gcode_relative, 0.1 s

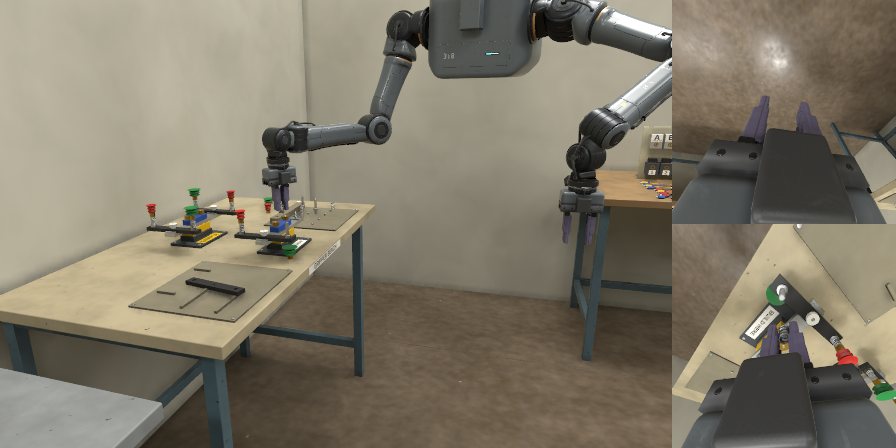R 483 -451 165, -1 0 -100, 93 -38 -1, 16. L 301 370 137, 0 0 -100, 30 -96 0, 41. Base. Camera 1645 549 544, -79 -54 -28, -56 83 -3

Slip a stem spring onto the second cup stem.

T1 G91 G1 X4.5 Y9.1 Z-1.6 A0.0 B0.0 C0.0 S6.8
